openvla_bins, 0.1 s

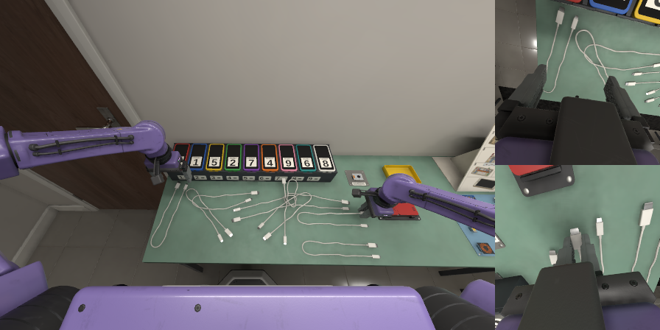R 455 187 726, 0 57 82, -5 82 -57, 15. L -258 46 656, 0 58 82, 100 0 0, 94. Base. Head 0 55. Camera 1542, 0 -57 -82

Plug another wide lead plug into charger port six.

128 126 127 129 128 128 0 128 128 128 128 128 128 255 128 128 128 128 128
